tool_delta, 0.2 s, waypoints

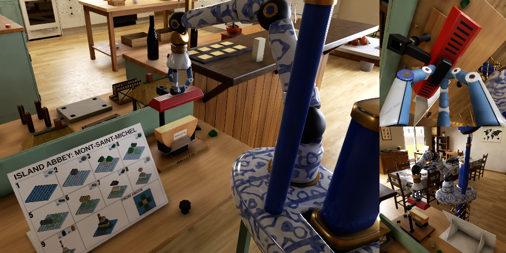R -33 483 1099, 0 100 -1, 67 0 -74, 14, tips 0 -24 147, 8 8 143, -7 8 143. Base. Camera 1573, 1 51 86, 100 -2 0

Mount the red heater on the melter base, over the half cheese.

R499502508501502501486t500529484i500482495m500482494 B500500500
